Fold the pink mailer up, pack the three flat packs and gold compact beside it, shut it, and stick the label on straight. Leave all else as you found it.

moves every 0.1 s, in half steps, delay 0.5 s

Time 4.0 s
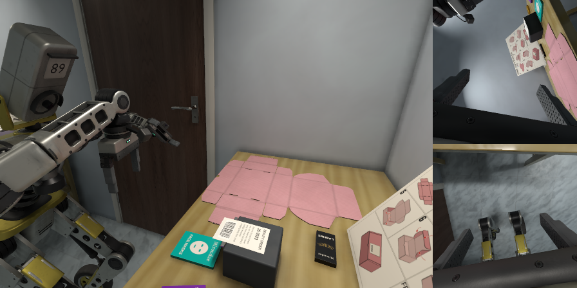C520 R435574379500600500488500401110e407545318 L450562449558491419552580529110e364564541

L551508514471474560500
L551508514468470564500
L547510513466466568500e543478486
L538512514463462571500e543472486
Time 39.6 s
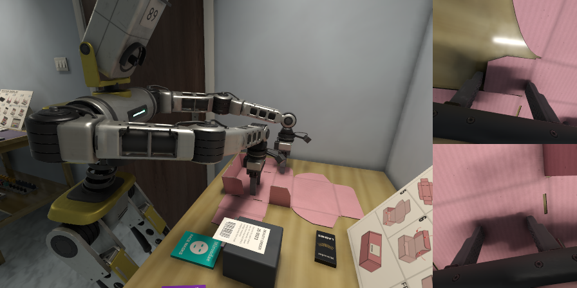C520 R533607422500600500466500406069e493540363 L569606460497600491466490406070e502538482

L485470453486502496489
L487486454490502500500
L488500458493502503485
L488512462495500503500
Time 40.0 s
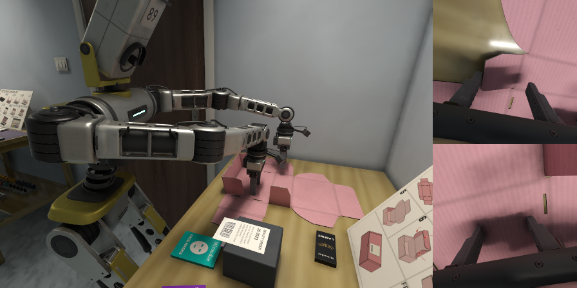C520 R533607422500600500466500406069e493540363 L568598458503599486466488407072e501533487

L489520468493500503490
L490526472489502504500
L492532474485502506500
L493536477485502506500
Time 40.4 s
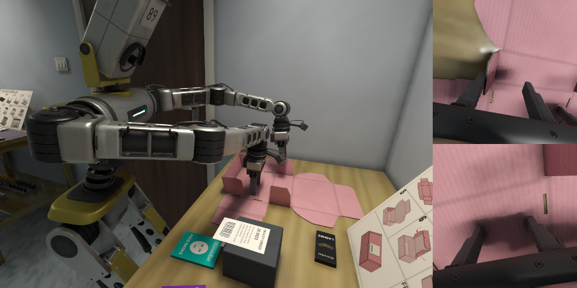C520 R533607422500600500466500406069e493540363 L565593448508597479464483408048e498530494

L495538481489502504500
L498534486
L499530492498500502497
L501520496
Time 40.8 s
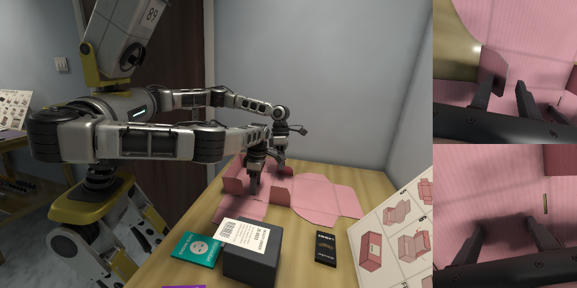C520 R533607422500600500466500406069e493540363 L562596441505596473464476410036e498532493

hold
hold
hold
hold
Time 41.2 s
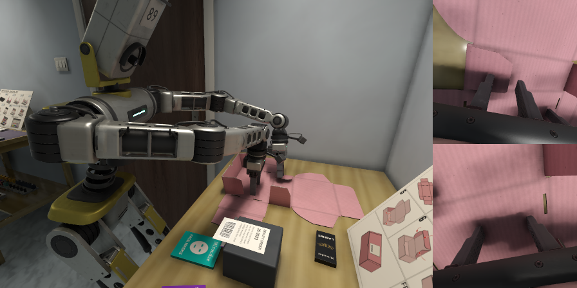C520 R533607422500600500466500406069e493540363 L560603438503594467464470412036e498537492

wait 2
L500508498e500494500
L502490500502500500500
L505470507506500499500
L511454520511498496500
L515456533517498496500
L525476538523498508500
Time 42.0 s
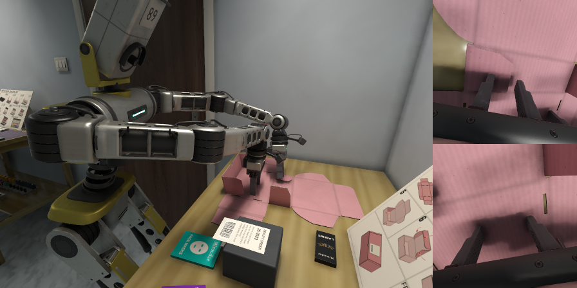C520 R533607422501600500466500406069e493540363 L560603438503594467464470412034e498538492

L532498539528498518500
L535510538531500523487
L534516529528500512500
L532520519524500502500
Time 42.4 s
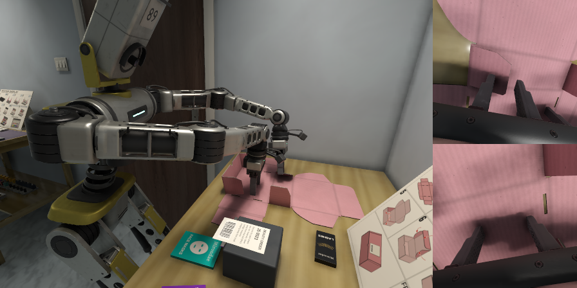C520 R533607422500600500466500406069e493540363 L561597439505596472464475410033e498533492

L521518511514500498500
hold
hold
L504504501
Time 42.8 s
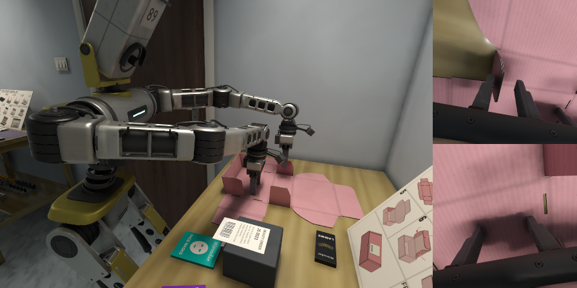C520 R533607422500600500466500406069e493540363 L566594448495599490466489406032e503531480

hold
hold
L504504501500500500480
hold
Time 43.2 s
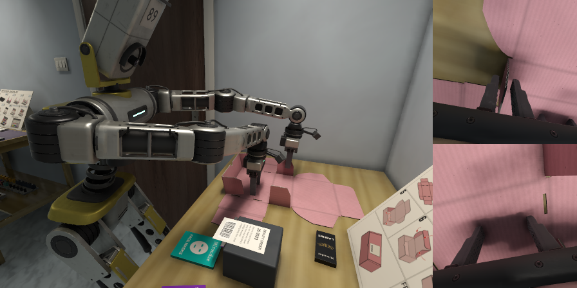C520 R533607422500600500466500406069e493540363 L570597450495600502466500406020e505533471

hold
hold
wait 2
L502504502500500498500
L501500504498500490500
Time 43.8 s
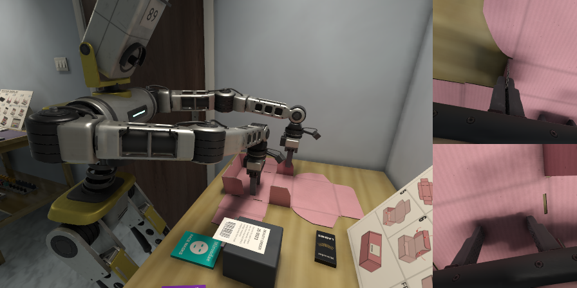C520 R533607422500600500466500406069e493540363 L570597450495600502466500406002e505533471

L497496506491500476500
L493492507487500468500e463470610
L488490510486500459500e455470611
L484490512484500457500
L480492513481500451500
L474496514481500451500
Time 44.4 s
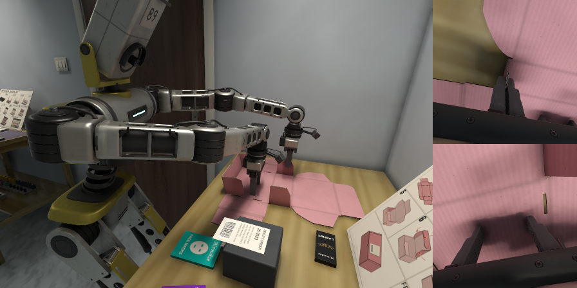C520 R533607422500600500466500406069e493540363 L570596450498600501466501406002e505532475

L467504515487500468500
L463514515496500489500
L459524516500502502500
L453534517
